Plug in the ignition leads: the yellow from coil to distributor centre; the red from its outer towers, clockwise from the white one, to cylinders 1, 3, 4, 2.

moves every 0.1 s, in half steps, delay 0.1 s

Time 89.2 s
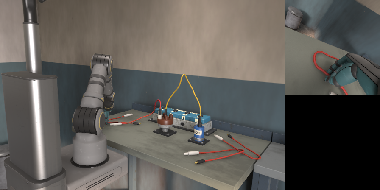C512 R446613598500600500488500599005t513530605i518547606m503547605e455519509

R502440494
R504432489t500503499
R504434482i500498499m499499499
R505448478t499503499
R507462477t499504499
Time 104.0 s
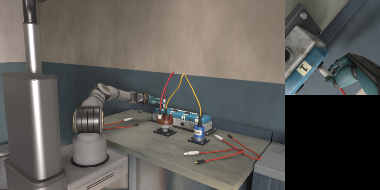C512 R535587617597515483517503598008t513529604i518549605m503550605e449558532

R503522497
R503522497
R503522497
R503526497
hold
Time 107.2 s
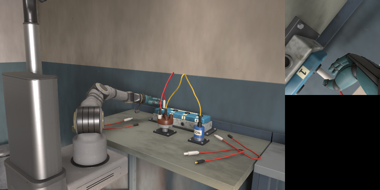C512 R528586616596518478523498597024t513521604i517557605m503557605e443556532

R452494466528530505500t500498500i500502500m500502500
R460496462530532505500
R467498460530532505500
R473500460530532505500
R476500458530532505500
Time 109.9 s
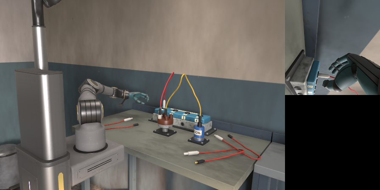C512 R506587628573545448568462563027t512520604i518559605m503559605e430555561

hold
hold
hold
hold
hold
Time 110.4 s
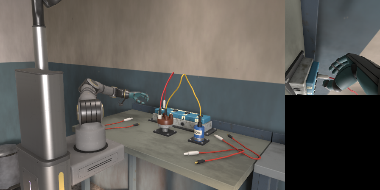C512 R506587627573545448568461563027t512520604i518559605m503559605e430555561

R499500491504504501500
R495500484510510501500
R492502472518518504500
R488504465524526504500
R487506456528530505500
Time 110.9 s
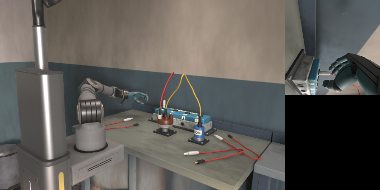C512 R505587624568550446573458553027t512520604i518559605m503559605e429554561

R486506451532532506500
R485508449532534506500
R486510447534536507500
R485512449534536507500
R486512451534536507500
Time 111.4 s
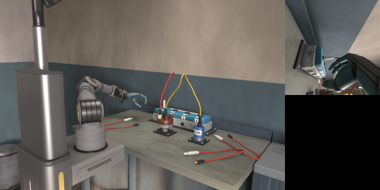C512 R501590613552566445585452523027t512520604i518559605m503559605e427551559

R487512456532534506500
R488510460532534506500
R488506465534534505500
R489504469534534505500
R490502472534534505500
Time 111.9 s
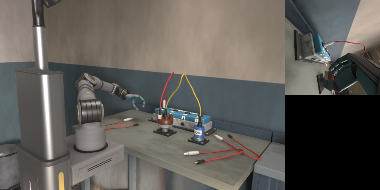C512 R497593605535581454588454487027t512520604i518559605m503559605e427547558

R490502472534534507500
R490500472534534507500
R490500472534534507500
R488502471534534507500
R490502472534534507500
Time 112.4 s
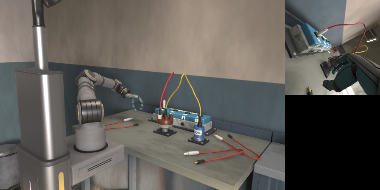C512 R494593600522592468583465456027t512520604i518559605m503559605e427542556

R490504472534534505500
R490506474534534505500
R488510473534534505500
R490514472534534507500
R492520472532532506500
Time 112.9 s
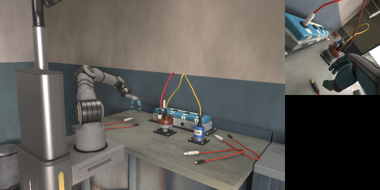C512 R491596595513598488570482431027t512520604i518559605m503559605e427535552

R493526475528528505500
R496534480522522505500
R497538484516516503500
R499530491510510503500
hold
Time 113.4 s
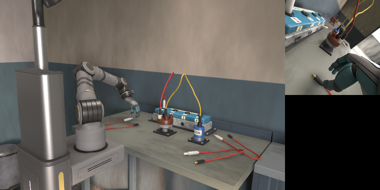C512 R490602592509600499560494421027t512520604i518559605m503559605e426533550

R503506499502502501500
hold
R503500499
hold
R503502499
R503508497
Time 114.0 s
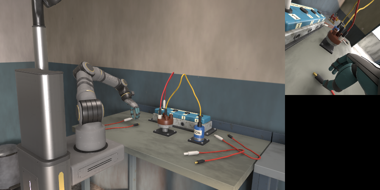C512 R490603592509600500560495420027t512520604i518559605m503559605e426533550

R503520497
R505528497
R505536497
R505538497
R503536497502500501500
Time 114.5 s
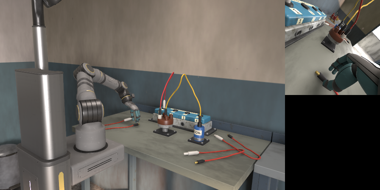C512 R491610592509600500560494420027t512520604i518559605m503559605e427535552

R503528499
R503522499t500505500i500495500m501494500
R503516499
R503512499t500505500i500495500m500495500
Ri500498499m500499499
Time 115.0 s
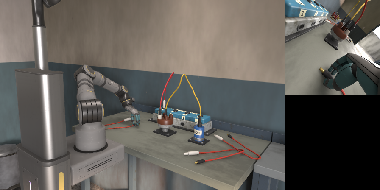C512 R491614591509600501560495420018t512524604i517554605m504554605e427537553

Rt501508498i500495499m500498499
Rt501511497i500494498m500497498
Rt501515495i500491497m500495498
Rt501513495i500491497m500495498
Rt501512496
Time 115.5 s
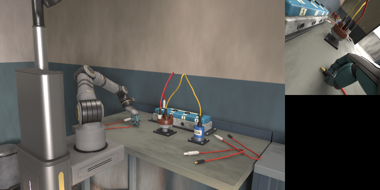C512 R491614591509600501560495420009t513530603i518551604m503552604e427537553

hold
Ri499491497m500495499
hold
Rt501512496
hold
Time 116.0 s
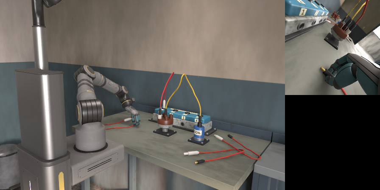C512 R491614591509600501560495420009t513530603i517551604m503552605e427537553

hold
hold
hold
R503502499i500490497m500494498
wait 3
R500484500498498499500
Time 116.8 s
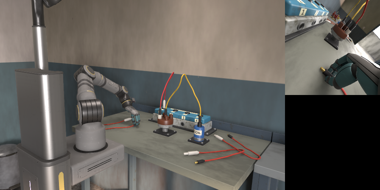C512 R491614591509600500560495420009t513530603i518550605m503551605e427537553

R499468502494496500500
R499454502485490501500
R501454503475482505500
R506456502468476507500
R512456502465474505500
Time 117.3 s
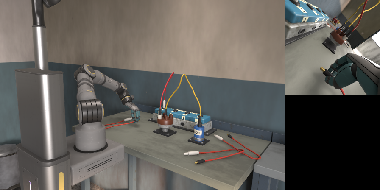C512 R491606592508599490567487427009t513530603i518550605m503551605e427536553

R517456499462472507500
R522458497460472506500
R527460496460472506500
R529462495460472506500
R531466495460472506500
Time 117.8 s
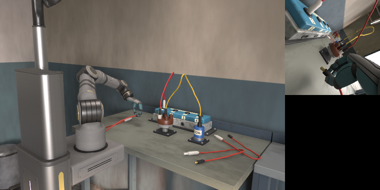C512 R496597590509592461582471450009t513530603i518550605m503551605e430538554

R532468493462472507500
R534470492462472507500
R534470492462470507500
R537472491460470508500
R537472491460470508500
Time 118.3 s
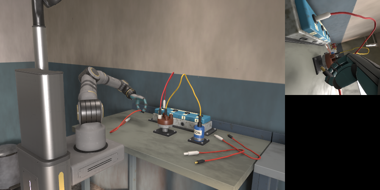C512 R503590588515578440591465477009t513530603i518550605m503551605e432539556

R537474491460472506500
R537474491460472506500
R537476491460472506500
R537476489460472506500
R537476489462472507500
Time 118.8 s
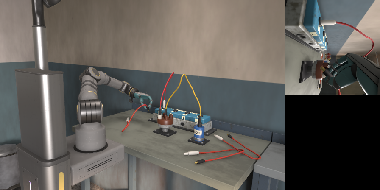C512 R511584586526559424594467506009t513530603i518550605m503551605e433539556

R538478487461472509500
R538478485461472509500
R538480485460472508500
R537482483460472506500
R538484481460472506500e486490491
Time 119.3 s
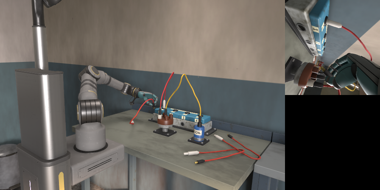C512 R518580583538540417592476531009t513530603i518550605m503551605e432537554

R538486479462472507500
R537490476462472507500
R536498472460472506500
R535506469460472508500
R531512468462474507500
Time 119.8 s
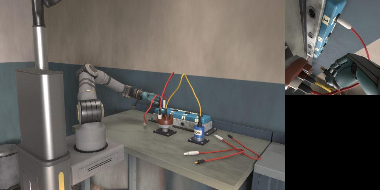C512 R526578579554518418584492553009t513530603i518550605m503551605e429535552

R527516469467476506500
R524518470475482505500
R521518473484488503500
R517512480491494501500i499490496m501494497
R510506489
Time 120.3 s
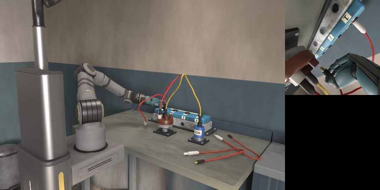C512 R531581573563506423577505563008t513530603i518550605m503551605e428534552

hold
hold
hold
hold
hold
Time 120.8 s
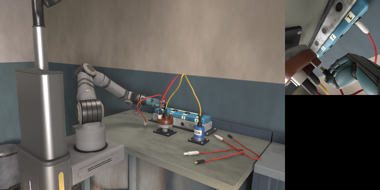C512 R531581573563505423577505564008t514529603i518550605m504550604e428535552

hold
hold
hold
hold
R501502498503500505500
R499504497506500508500
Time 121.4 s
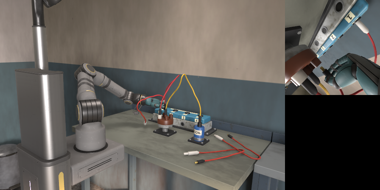C512 R531581573563506423577505564008t514529603i518550605m504550604e428534552

R499506497506500508500
R501508498
R501508498
R503508499502500501500
R503508499
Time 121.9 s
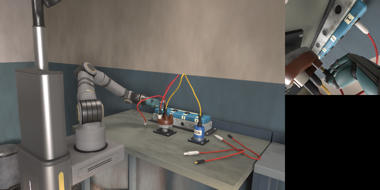C512 R531583572563510423577506564008t514529603i518550605m504550604e428533551

R503510499
hold
hold
hold
hold
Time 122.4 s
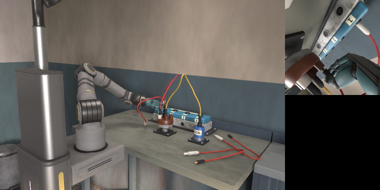C512 R531584572563510423577506564008t514529603i518550605m504550604e428534552

R500504500t500517494i499487495
R498508499t502528486i499479490m500490495
R498510499t503533481i499476487m500488494
R499512497t504534480i499474486m501487493
R501512498
R501514498
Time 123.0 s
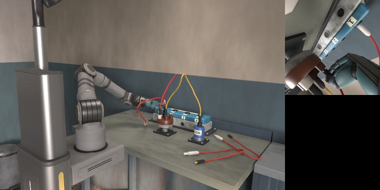C512 R531586572563510423577505564007t514531603i517550605m505550604e428535552

R499516497t503533481i499474486m499487494
R499516497
R499518497
R501518498m502486493
R501518498t507534479i500475487m503487494
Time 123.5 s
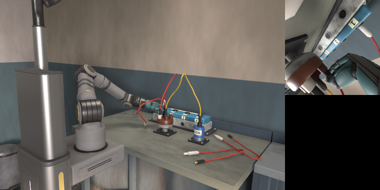C512 R531587572563510423577505564007t511531603i516551605m502550605e428536553

R501514498
R500504500
R502492501
R502490501
hold
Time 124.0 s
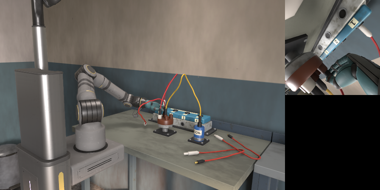C512 R531586572563510423577505564007t513531603i517551605m505551605e428535552

hold
hold
hold
hold
hold
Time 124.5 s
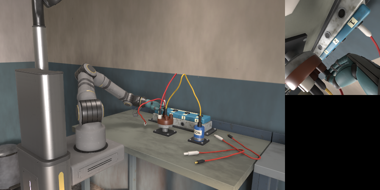C512 R531586572563510423577506564007t514531603i517551605m505550605e428535552

R500504500
R500510500
R500512500
Rt502527486i500481491m499490495
R502504501t501510497i500493498m500496499
R502498501t501499500i501500500m501500500
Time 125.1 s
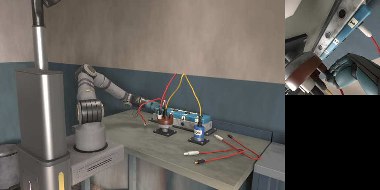C512 R531587573563510423577505564007t512531603i514551605m504550605e428536553

Rt502499500i503501500m501501500
Rt502499500i501502500m501502500
Rt501499500i501502500m500503500
R501500498t501497500i500504500m500504500
Ri500503500m500502500
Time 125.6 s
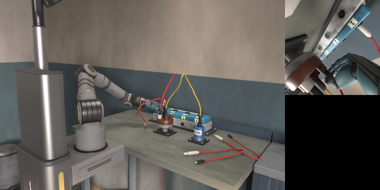C512 R531586573563510423577506564014t514528604i517554605m505554605e428535552

Ri500501500
Rt499497500m499500500
Ri501500500m499501500
R496496505t499498501
R486492518504502501500m499501500
R478490529511506504500t499499501
